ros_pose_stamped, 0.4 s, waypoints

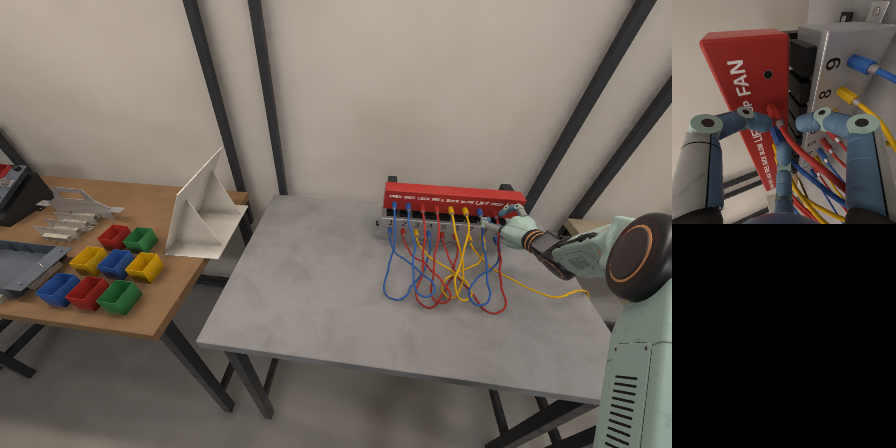R 756 -165 1026, 91 24 -34, -41 50 -76, 32, tips 0 -23 133, 20 11 133, -22 13 134. Base. Camera 53 222 1565, 75 11 -66, 14 -99 0
pose: {position: {x: 0.7562, y: -0.1651, z: 1.0259}, orientation: {x: -0.461, y: 0.675, z: -0.195, w: 0.541}}
gripper: {position: 0.0315}
thumb: {thumb_x: 0.0000, thumb_y: -0.0231, thumb_z: 0.1326}
index: {index_x: 0.0199, index_y: 0.0114, index_z: 0.1326}
middle: {middle_x: -0.0219, middle_y: 0.0127, middle_z: 0.1337}
base: {forward: 0.0000, left: 0.0000, turn_left: 0.000}

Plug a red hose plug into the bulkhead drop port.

pose: {position: {x: 0.7548, y: -0.1647, z: 1.0258}, orientation: {x: -0.462, y: 0.675, z: -0.196, w: 0.541}}
gripper: {position: 0.0301}
thumb: {thumb_x: 0.0000, thumb_y: -0.0230, thumb_z: 0.1326}
index: {index_x: 0.0200, index_y: 0.0119, index_z: 0.1328}
middle: {middle_x: -0.0197, middle_y: 0.0138, middle_z: 0.1335}
base: {forward: 0.0001, left: 0.0000, turn_left: 0.000}
